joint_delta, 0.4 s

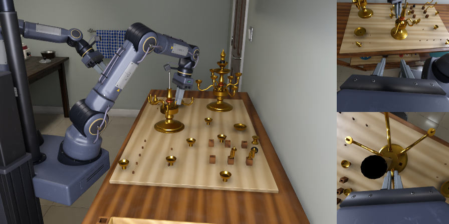R joints 24 24 2 75 -14 85 -154, 437 -414 130, -16 16 -97, 71 71 0, 7. L joints -3 22 33 98 7 47 124, 418 -67 229, 7 -68 -73, -99 -10 0, 42. Torso joints 503. Base. Camera -794 -830 581, 87 33 -36, 35 -94 0

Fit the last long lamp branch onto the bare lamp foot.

R502499501502503496497513 B500500500
